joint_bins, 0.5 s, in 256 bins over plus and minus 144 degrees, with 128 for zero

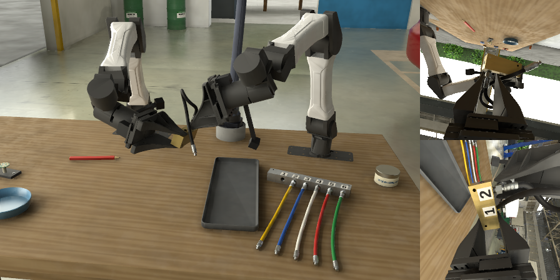R joints 15 26 91 10 30 51, 472 -20 1032, 16 94 -31, -4 32 95, 30. L joints 23 14 92 26 31 -37, 423 5 1053, 2 -94 -34, 100 3 0, 25. Camera 1331 275 1420, -89 -23 -40, -26 97 1

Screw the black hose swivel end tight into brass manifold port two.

128 128 128 128 128 128 64 142 115 144 110 180 175 84
